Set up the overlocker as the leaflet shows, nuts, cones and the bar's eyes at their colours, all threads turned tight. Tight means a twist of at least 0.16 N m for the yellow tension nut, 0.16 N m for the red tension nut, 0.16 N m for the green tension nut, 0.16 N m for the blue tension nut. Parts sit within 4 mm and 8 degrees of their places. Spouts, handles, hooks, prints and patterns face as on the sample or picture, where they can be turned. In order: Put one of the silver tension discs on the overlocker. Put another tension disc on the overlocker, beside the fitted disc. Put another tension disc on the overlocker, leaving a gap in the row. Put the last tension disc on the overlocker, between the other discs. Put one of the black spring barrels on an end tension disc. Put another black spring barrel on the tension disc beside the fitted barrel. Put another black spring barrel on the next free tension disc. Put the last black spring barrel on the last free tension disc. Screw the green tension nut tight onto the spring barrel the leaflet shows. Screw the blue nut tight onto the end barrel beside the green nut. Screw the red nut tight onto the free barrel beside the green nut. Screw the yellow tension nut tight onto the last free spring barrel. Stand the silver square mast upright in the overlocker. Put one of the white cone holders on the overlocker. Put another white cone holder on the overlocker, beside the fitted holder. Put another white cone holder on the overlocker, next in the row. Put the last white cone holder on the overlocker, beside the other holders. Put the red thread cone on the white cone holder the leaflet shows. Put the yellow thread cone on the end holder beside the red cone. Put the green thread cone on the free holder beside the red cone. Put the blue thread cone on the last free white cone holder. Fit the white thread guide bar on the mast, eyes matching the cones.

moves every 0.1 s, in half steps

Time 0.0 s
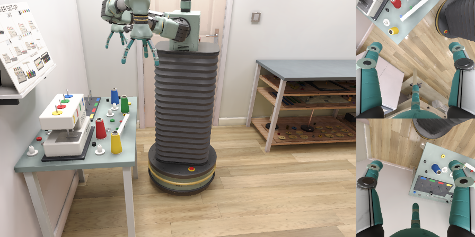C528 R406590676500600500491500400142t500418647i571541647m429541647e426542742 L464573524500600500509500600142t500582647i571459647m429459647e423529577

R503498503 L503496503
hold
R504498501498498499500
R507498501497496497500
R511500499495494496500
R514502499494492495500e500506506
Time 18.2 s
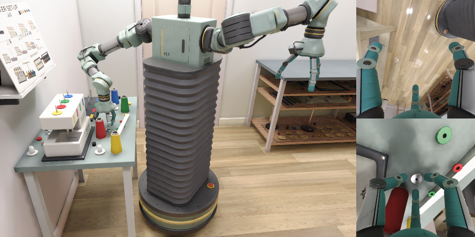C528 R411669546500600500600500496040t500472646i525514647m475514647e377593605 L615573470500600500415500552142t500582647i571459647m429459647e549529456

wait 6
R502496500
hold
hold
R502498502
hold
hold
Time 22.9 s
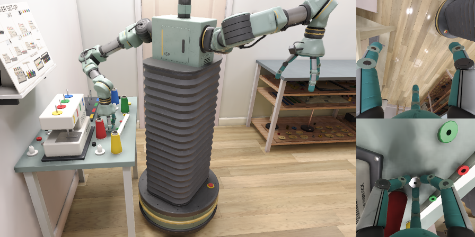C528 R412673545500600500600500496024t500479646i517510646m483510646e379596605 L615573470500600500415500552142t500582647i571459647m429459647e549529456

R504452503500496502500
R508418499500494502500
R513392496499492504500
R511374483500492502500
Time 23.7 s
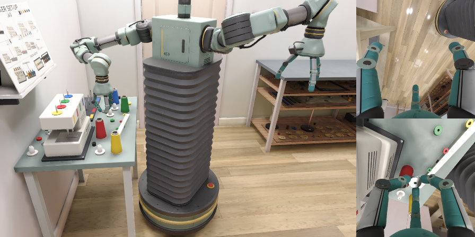C528 R411640537498600499600502503024t500479646i517510646m483510646e372580596 L615573470500600500415500552142t500582647i571459647m429459647e549529456

R466388418m506495498
R460394413
R455400410500500502500
R447410409
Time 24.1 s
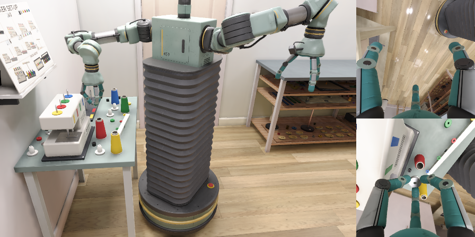C528 R405623523496600500600504503024t500479646i517510646m483509647e371569585 L615573469500600500415500552142t500582647i571459647m429459647e549529456

R439420408500498500500
R429428407500498498500
R421434404501498496500e518476432
R414440400
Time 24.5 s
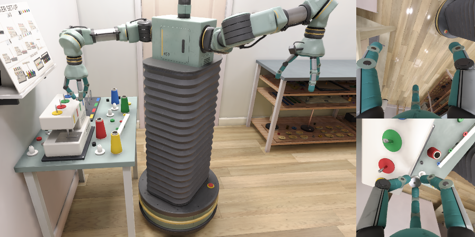C528 R393611507498600500600502504024t500479646i517510646m483509647e373561575 L615573469500600500415500552142t500582647i571459647m429459647e549529456

R414448400
R417462407500498498500
R425476418498498498500
R448496444
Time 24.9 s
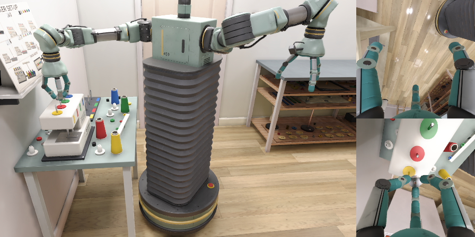C528 R380605491500600501600500505024t500479646i517510646m483509647e378559562 L615573469500600500415500552142t500582647i571459647m429459647e549529456

R468512469498500500500
R487516490
hold
hold
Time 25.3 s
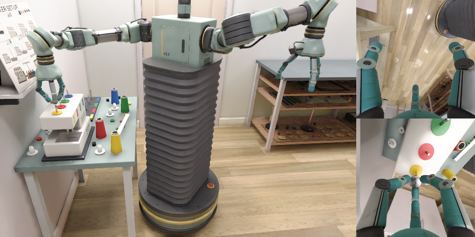C528 R377607488500600500600500505024t500479646i517510646m483509647e380560558 L615573470500600500415500552142t500582647i571459647m429459647e549529456

hold
Ri495495498
hold
hold
R501500504
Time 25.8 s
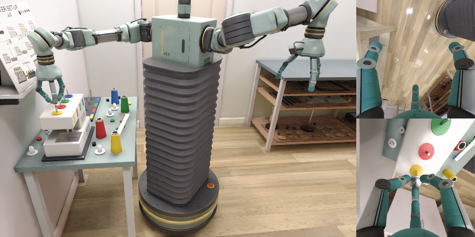C528 R377608488500600500600500505024t500479647i518509647m483509647e380560558 L615573469500600500415500552142t500582647i571459647m429459647e549529456

R503504507
R503508507
R503510507
R501512504
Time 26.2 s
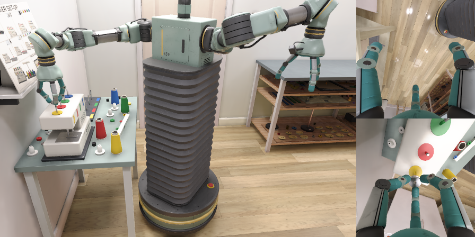C528 R377609489500600500600500505024t500479647i518509647m483509647e379561558 L615573469500600500415500552142t500582647i571459647m429459647e549529456

R501512504
R499512504
R499512504i493497497m506496497
R499512504
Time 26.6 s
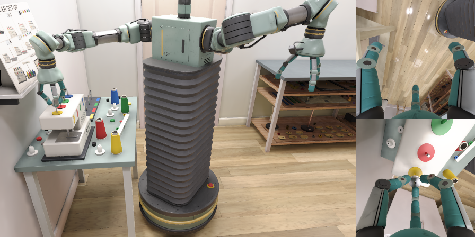C528 R377611489500600500600500505024t500479647i518509647m483509647e380563559 L615573469500600500415500552142t500582647i571459647m429459647e549529456

R499512504
R502512502
R502512502
R502514502
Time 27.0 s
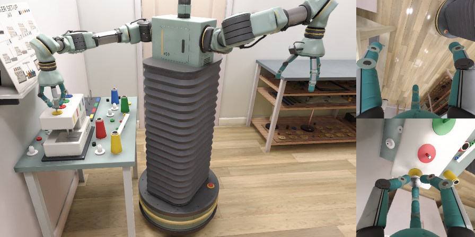C528 R377614489500600500600500505024t500479647i517510647m483509647e380564559 L615573469500600500415500552142t500582647i571459647m429459647e549529456

R500512502
R500512502
R500512502
R501512504
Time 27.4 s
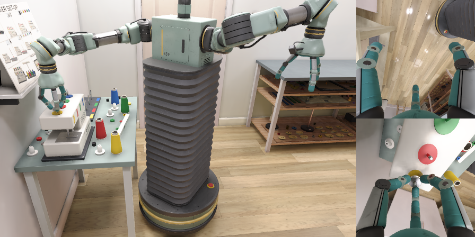C528 R377616489500600500600500505024t500479647i517510647m483509647e380566559 L615573469500600500415500552142t500582647i571459647m429459647e549529456

R501512504
R502512502t500506497i494495497
R500512502500500500500
R500512502
